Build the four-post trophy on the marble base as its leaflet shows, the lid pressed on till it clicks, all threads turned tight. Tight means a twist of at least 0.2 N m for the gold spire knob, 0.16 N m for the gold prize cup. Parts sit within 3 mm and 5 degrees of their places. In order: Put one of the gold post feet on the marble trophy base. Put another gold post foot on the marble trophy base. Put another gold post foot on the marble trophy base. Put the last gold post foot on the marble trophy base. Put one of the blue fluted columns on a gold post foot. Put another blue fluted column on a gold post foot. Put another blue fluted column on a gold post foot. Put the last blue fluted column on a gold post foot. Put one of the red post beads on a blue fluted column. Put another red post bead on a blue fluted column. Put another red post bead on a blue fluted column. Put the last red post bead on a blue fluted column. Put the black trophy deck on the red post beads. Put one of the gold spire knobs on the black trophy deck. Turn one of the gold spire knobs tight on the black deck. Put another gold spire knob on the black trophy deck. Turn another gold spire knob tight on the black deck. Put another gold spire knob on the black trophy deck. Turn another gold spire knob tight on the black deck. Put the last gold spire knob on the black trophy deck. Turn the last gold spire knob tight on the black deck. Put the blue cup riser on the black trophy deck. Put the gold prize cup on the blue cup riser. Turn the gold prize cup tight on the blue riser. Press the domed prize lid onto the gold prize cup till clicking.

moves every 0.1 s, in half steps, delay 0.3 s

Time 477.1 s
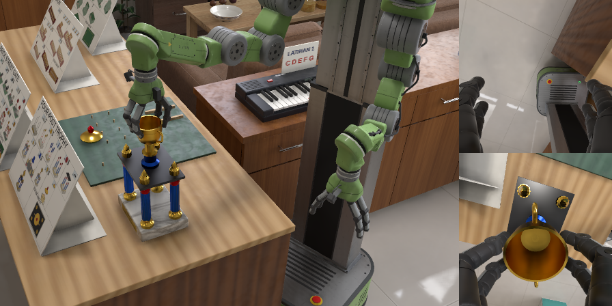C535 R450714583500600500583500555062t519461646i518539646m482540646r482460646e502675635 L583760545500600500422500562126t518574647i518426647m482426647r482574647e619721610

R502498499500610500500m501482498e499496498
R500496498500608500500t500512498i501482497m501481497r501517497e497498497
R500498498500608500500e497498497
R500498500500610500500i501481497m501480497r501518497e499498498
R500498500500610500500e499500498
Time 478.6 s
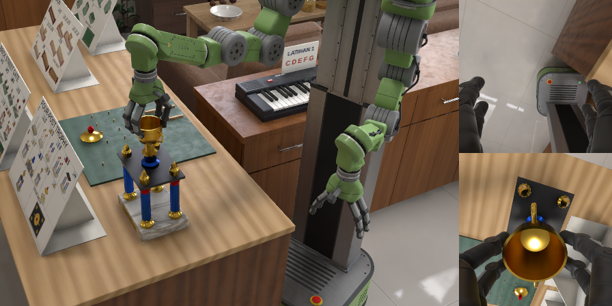C535 R450714583501600500417501445062t518460646i518538646m482539647r482459646e502676634 L584760545500600500422500562126t518574647i518426647m482426647r482574647e619721610

R501498502500592502500
R502498500500550500500
Rt500513498i501482497m501481497r501519497
hold
hold
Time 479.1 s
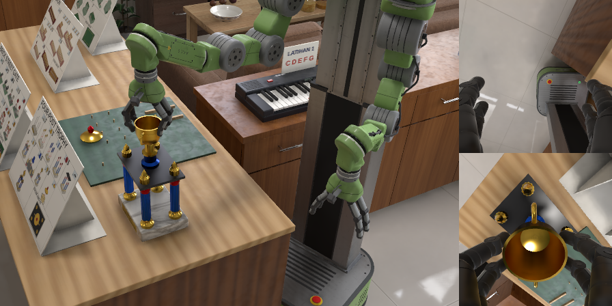C535 R450714583500600500406500534062t518461646i518538646m482539647r482460646e501680633 L584760545500600500422500562126t518574647i518426647m482426647r482574647e619721610

Rt500508499i501489499m501488499r501512499
Rt500501500i500498500m500498500r500502500
Rt500499500i500501500m500501500r500499500
Rt500498500i500501500m500501500r500499500
R501498502t500498500i500502500m500502500r500498500
Rt500497500i500502500m500502500r500498500
Rt500493500i500509500m500507500r500493500
Ri500508500r500493500
Rr500496500
hold
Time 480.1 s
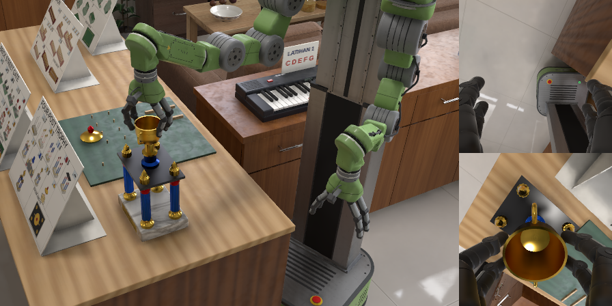C535 R450714583500600500406500535069t519457646i518542647m482543647r482456647e501680633 L584760545500600500422500562126t518574647i518426647m482426647r482574647e619721610

R502494500500492500500
R502482500500468500500
R501472502500440500500
R501470502500414500500
R501476502500396500500e503456503 Le499502498
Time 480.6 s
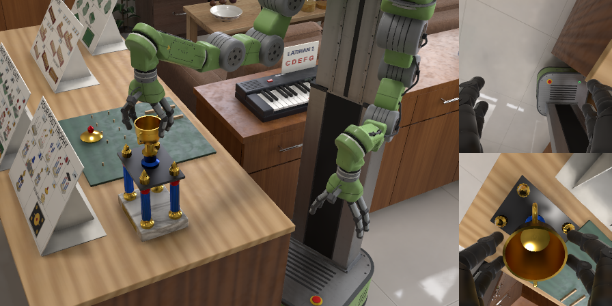C535 R450713583500600500405500530081t519452646i518549647m482549647r482451647e501678633 L584760545500600500422500562126t518574647i518426647m482426647r482574647e619721610

R501488502500388500500e505462505 Le499504498
R501496502500386500500e501482502
R502500500500386500500e499498498
R502498500500388500500e499502498
R503498503500388500500
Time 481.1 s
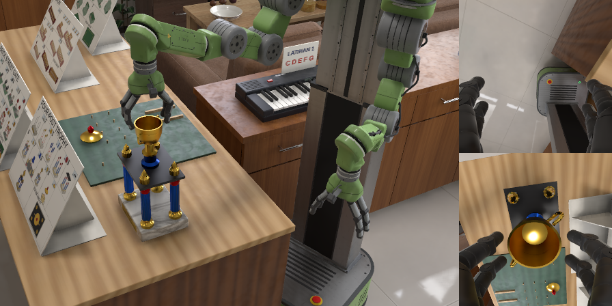C535 R450708583500600500418500443082t519451646i518549647m482549647r482451647e502669634 L584760545500600500422500562126t518574647i518426647m482426647r482574647e619722610

R503498503500386500500e499500498
R501498502500386500500
R501498502500388500500e497500497
R501498502500388500500e497504497
R501500502500386500500e499504498
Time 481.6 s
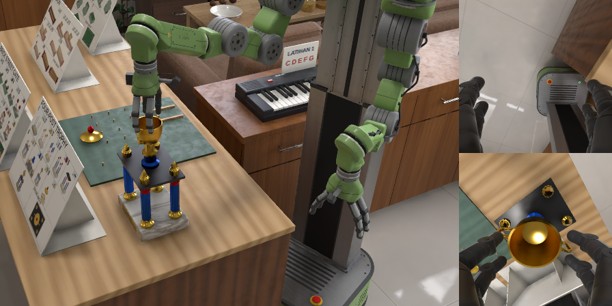C535 R450708583500600500512500401082t519451646i518549647m482549647r482451647e502668635 L584760545500600500422500562126t518574647i518426647m482426647r482574647e618722610

R501498502500386500500e499500498
R501500502500388500500e499502498 Le500490500
R501500502500388500500e500502498
R501498502500386502500e500502498
R504498501500386502500
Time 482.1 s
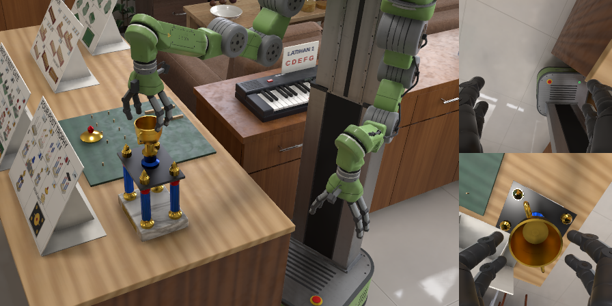C535 R450708583500600500593500464082t519451646i518549647m482549647r482451647e502669634 L584760545500600500422500562126t518574647i518426647m482426647r482574647e619721610

R502496500500386500500e499500498
R501498502500388500500
R501500502500388500500e498502500
R501498502500386500500e499504498
R501498502500386500500e499502498
